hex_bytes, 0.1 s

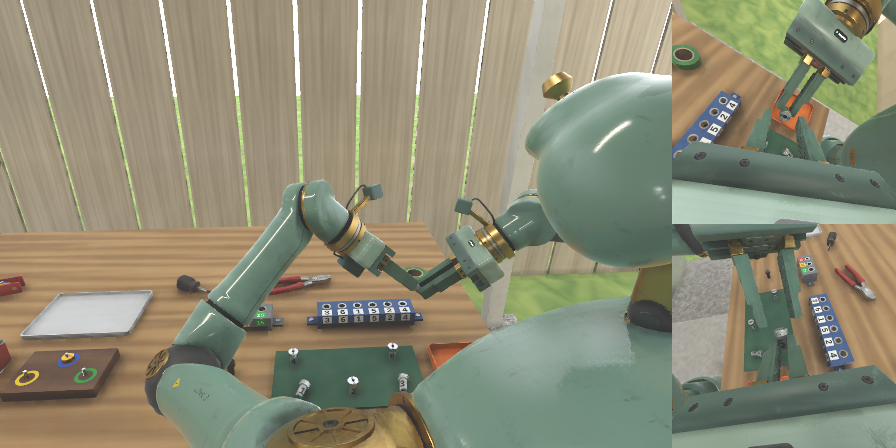R 154 399 613, -78 63 -1, -7 -7 99, 11. L 115 378 610, 74 66 11, 30 -19 -94, 34. Camera 1370, 0 41 91, 100 0 0

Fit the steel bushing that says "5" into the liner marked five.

800800800800800800F1C7FB80483280D8137FDB15
